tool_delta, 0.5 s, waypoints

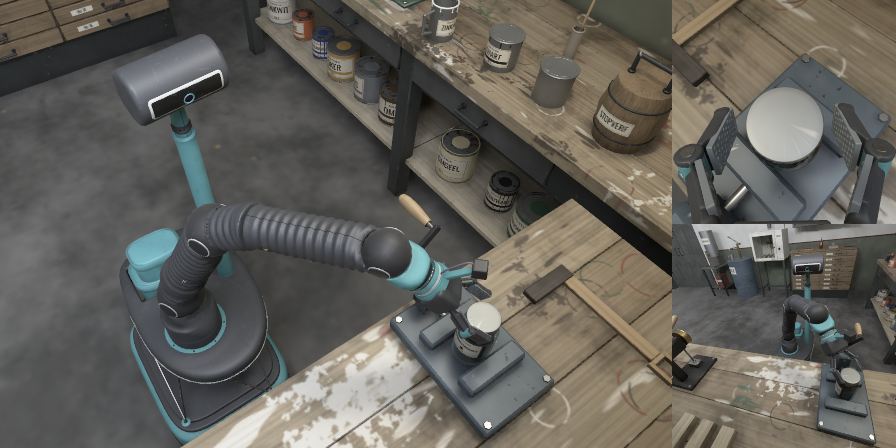R 257 830 443, 77 63 -15, -19 0 -98, 76. Camera 990, 0 79 62, 100 0 0

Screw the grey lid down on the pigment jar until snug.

R502502499560505455500
